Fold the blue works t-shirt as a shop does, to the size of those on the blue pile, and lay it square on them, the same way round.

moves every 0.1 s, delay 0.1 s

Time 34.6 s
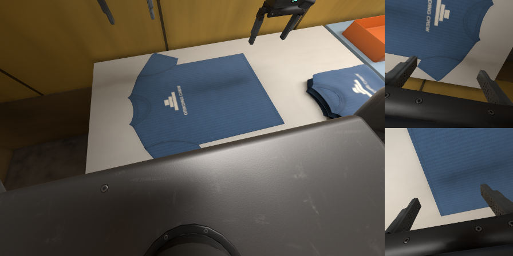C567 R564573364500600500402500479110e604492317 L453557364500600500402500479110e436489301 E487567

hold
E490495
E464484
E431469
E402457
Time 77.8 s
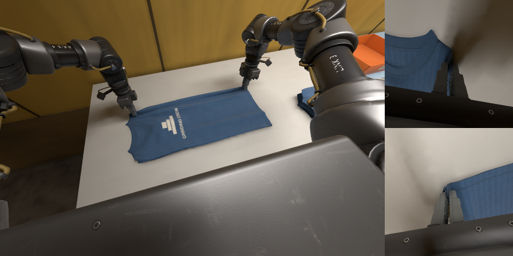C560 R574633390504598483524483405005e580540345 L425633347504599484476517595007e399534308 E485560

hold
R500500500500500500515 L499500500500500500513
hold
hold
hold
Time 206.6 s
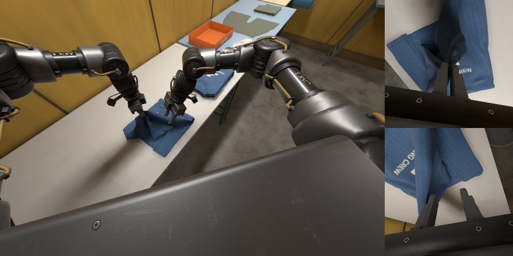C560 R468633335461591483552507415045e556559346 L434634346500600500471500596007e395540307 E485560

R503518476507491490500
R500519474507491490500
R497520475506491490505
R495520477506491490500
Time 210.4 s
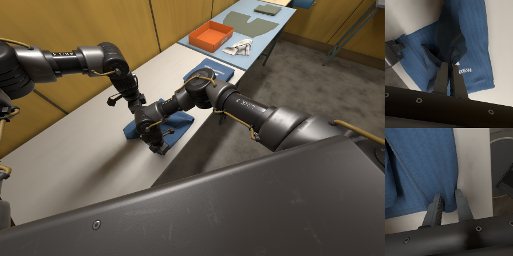C560 R456671310499600501578501438020e507574328 L434634346500600500471500596007e395540307 E485560

R498503502499500499494
R498503502
R498503502500500500493
R497503503500500500493
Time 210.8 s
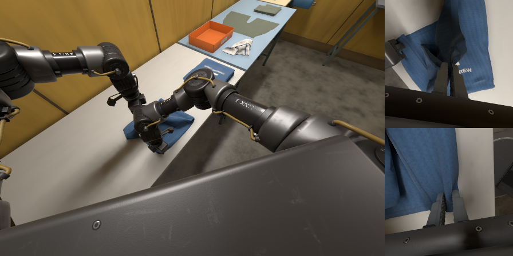C560 R455671311500600500578500438008e506574327 L434634346500600500471500596007e395540307 E485560

R497503503
hold
R499503500
hold
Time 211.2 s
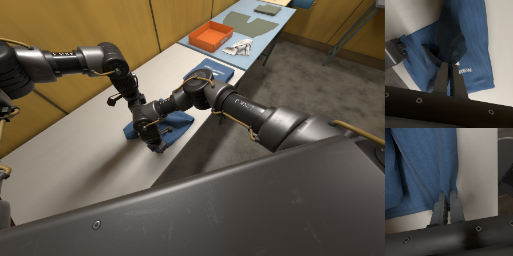C560 R454671312500600500578500438007e505574327 L434634346500600500471500596007e395540307 E485560

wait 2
R501499500500499500500 L499497501
R502494499500498500500 L498494501
R504488499500497500500 L497490502
R505481498500496500500 L496488502
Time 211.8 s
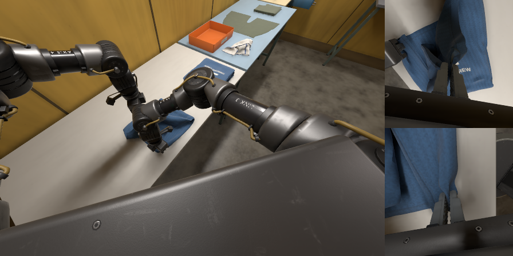C560 R455668311500600500580500440006e507572327 L434632346500600500471500596007e395538306 E485560

R507475498500495500500e505481509 L495484502
R508471498500494500500e506477510 L494481502500499500500
R509469498499493500500e506476510 L493479503
R510469498499493499500e506474509 L494480502500499500500
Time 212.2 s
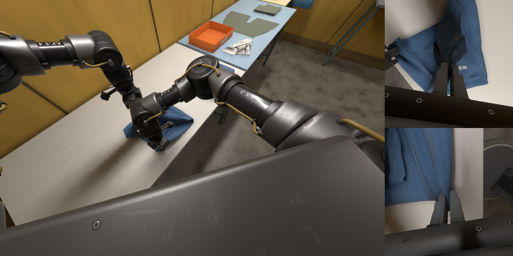C560 R458657310500600500585501447006e509563332 L431624348500600500470500595007e393533305 E485560

R510469500500493499500e505468508 L494479501e496483495
R510469500500493500500e505466507 L495479499500499500500e498480495
R511469499500492500500e507469507 L495479499e500476494
R511469500500491500500e509471506 L495480498500499500500e499479494
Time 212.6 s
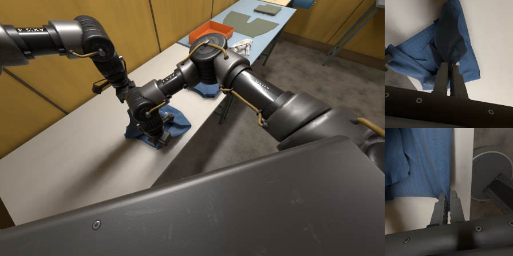C560 R462644310500600501590501456006e512550335 L429616348500600500469500595007e393525303 E485560

R510469501499489499500e507464504 L496480497
R511469502499487499500e509462503 L497480496500499500500
R511470503500486500500e512466503 L497480495500499500500
R511470503500486500500 L496481494
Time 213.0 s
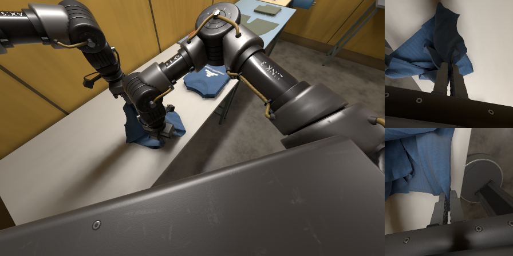C560 R467631311500600500596500473006e516536336 L427608346500600500468500595007e391519300 E485560

R511468504500486500500 L496479494500499500500e497481492
R513469504500486499500 L496481493e498478490
R513470505500486499500 L495480493500499500500e498480490
R513470505500486500500 L495480491500499500500e496484490
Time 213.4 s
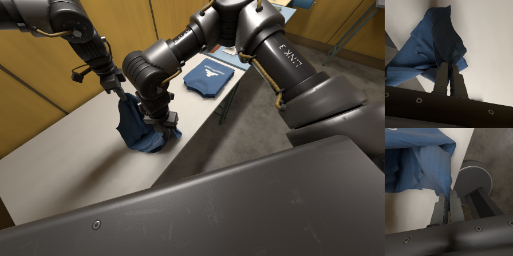C560 R472618313500600501600500493006e522525337 L425600344500600500467500594007e390511296 E485560

R513470505499486500500 L494480491500498500500
R514470506499486499500 L494481491
R515471506500486499500 L494481491e496484488
R515471506500486500500 L494481490500499500500e499479487
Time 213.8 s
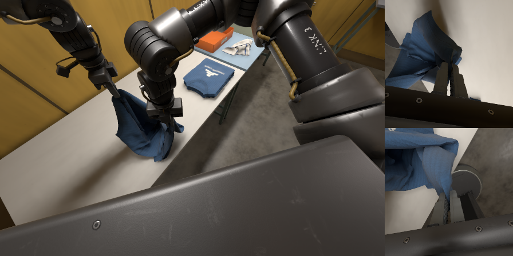C560 R477608315500600500599500510006e528517337 L423593340500600500465500594007e387507293 E485560

R516472505500485500500 L494481490e498481487
R516472505500485500500 L495480490500499500500
R517474505500485500500e522476494 L494481490
R517473506500485500500e523469489 L494482491
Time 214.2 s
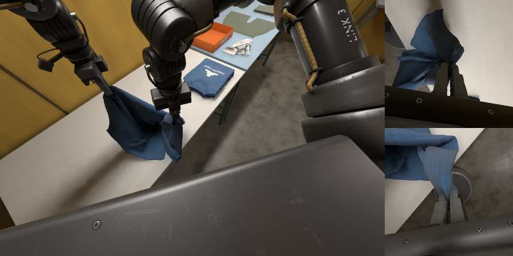C560 R484595318500600500594500534006e539506335 L420584336500600501464500593007e385499286 E485560

R518473506500484500500e524470488 L494483490
R519474506500484499500e525477490 L494482489
R520474506500484499500e526482492 L495481488e499485485
R520474506500485500500e527484492 L495482489e502481484
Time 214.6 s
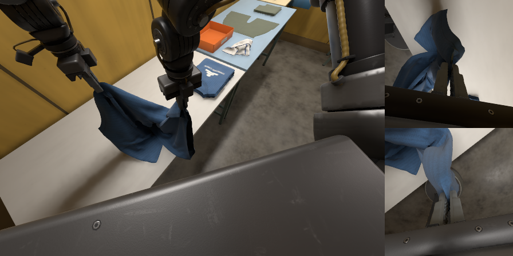C560 R492584320500600500584500554006e550495331 L418576332500600500464500593007e383494281 E485560

R521475507500485500500e527484492 L494482489e500483484
R522475507500484500500e527485491 L494483488499501500500
R521476507500484500500e526486490 L494483488
R520477507499485499500 L494484488
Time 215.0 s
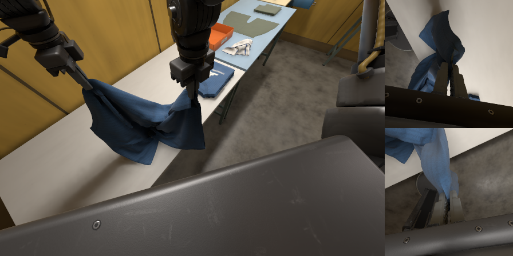C560 R500574323500600501569500572006e562489327 L415570327500600500465500594007e382488275 E485560

R519481506499488499500 L495486489
R516484505500490500500 L495489491
R512488504500492500500e514492490 L497492494
R509491503500494500500e509491490 L498494495
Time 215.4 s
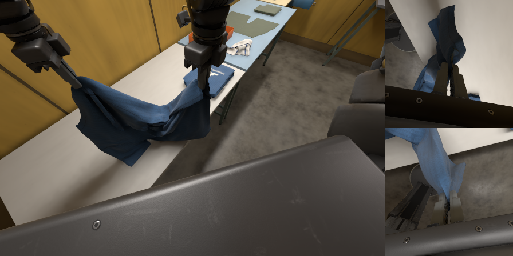C560 R507567325500600500558500582006e569485323 L413565323500600500465500594007e381486270 E485560

R505495501
L499498499
R500500500
hold
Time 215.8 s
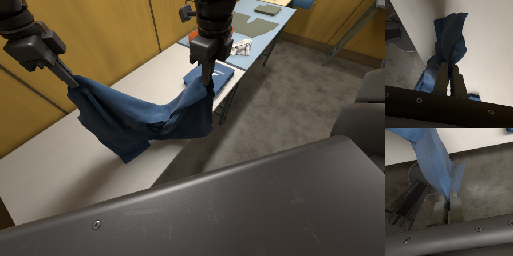C560 R509565325500600500556500583006e571484322 L413564323500600500465501594007e381485269 E485560

hold
hold
hold
hold
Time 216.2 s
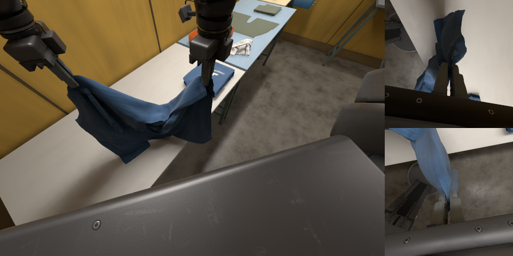C560 R508566325500600500556500583006e571484322 L413564323500600500465501594007e381485269 E485560

hold
hold
hold
hold
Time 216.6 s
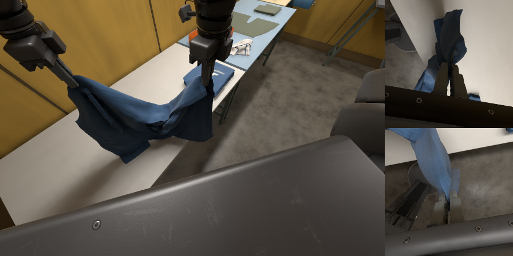C560 R508566325500600500556500583006e571484322 L413564323500600500465501594007e381485269 E485560

hold
hold
hold
hold
hold
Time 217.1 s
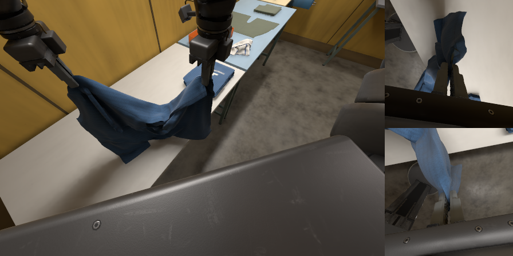C560 R508566325500600500556500583006e571484322 L413564323500600500465501594007e381485269 E485560

hold
hold
hold
hold
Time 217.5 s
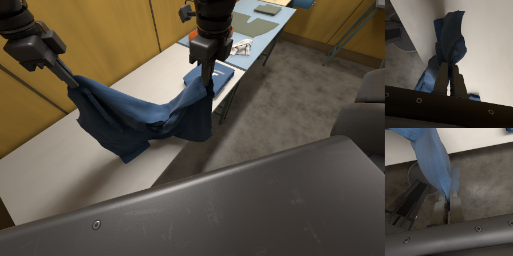C560 R508566325500600500556500583006e571484322 L413564323500600500465501594007e381485269 E485560

hold
hold
hold
hold
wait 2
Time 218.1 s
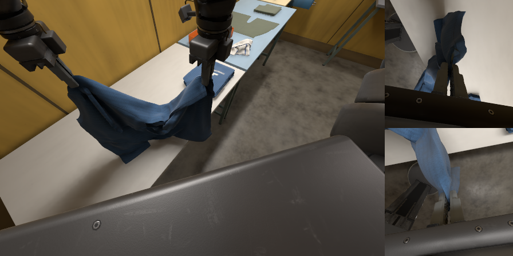C560 R508566325500600500556500583006e571484322 L413564323500600500465501594007e381485269 E485560

hold
hold
hold
hold
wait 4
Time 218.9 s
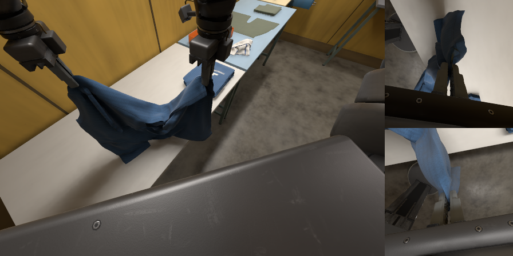C560 R508566325500600500556500583006e571484322 L413564323500600500465501594007e381485269 E485560

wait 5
R503497501500498500500 L499497498501501500500
R506494502500496500500 L498494496
R509489502500494500500 L498491494e501493491
R512486503501492500500e512489487 L497489492500501500500e503489489
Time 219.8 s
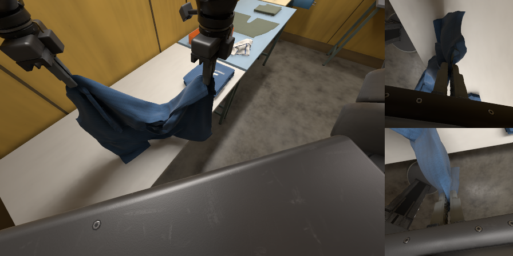C560 R510564326500600500553500585006e573483320 L413562322500600500465500594007e380484267 E485560

R516484504500489500500e515484481 L496486490e504486485
R519482505500488500500e517486481 L495484488500501500500e502487484
R520482505500488500500 L495483488500502500500
R521482506500487500500 L493484488
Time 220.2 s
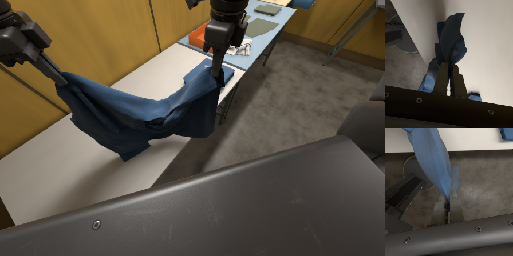C560 R517557328500600500539500592006e580478314 L411557318500600500467500594007e381479261 E485560

R521483507500487499500 L493485488499502500500
R520484506500487499500 L494486488
R521484506500487500500e514491482 L494485487500502500500
R522485506500487500500e513488477 L493486486
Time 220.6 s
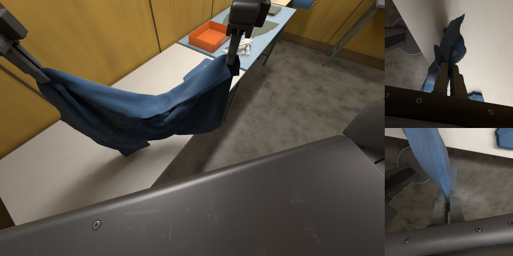C560 R525551330500600500521500598006e586476308 L408551313500600500469500595007e380477255 E485560

R522485506501487500500e512490480 L493486485500502500500
R522486505501487500500e511494485 L493487486
R522488506500488499500 L492488487500501500500
R523489508500488499500 L492489487500501500500
